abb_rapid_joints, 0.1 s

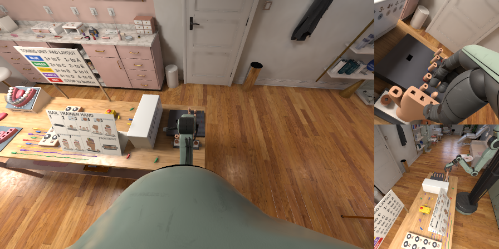R joints 7 3 130 -3 -96 3, 536 -45 1038, 0 -1 -100, 98 -19 0, 35, tips 20 29 149, 30 83 150, 8 83 150, -13 48 80. Torso joints 752. Base. Head -6 55. Camera 102 -7 1722, 57 -6 -82, -10 -99 0
MoveAbsJ [6.6,2.9,130.2,-3.1,-96.2,3.1], vmax, fine, tool0;
g_MoveTo 34.9;
Set_thumb [19.7,29.1,149.0];
Set_index [30.4,83.0,149.5];
Set_middle [7.9,83.1,149.5];
Set_ring [-13.5,48.3,79.5];
Set_torso [752.4];
Set_base [0.0,0.0,0.0];
Set_head [-5.9,55.0];

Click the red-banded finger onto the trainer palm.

MoveAbsJ [6.6,2.9,130.0,-3.1,-96.1,3.1], vmax, fine, tool0;
g_MoveTo 35.9;
Set_thumb [19.7,28.1,149.0];
Set_index [30.4,85.0,150.5];
Set_middle [7.9,82.1,149.5];
Set_ring [-13.5,48.3,79.6];
Set_base [0.1,0.0,0.0];
Set_head [-6.1,55.0];
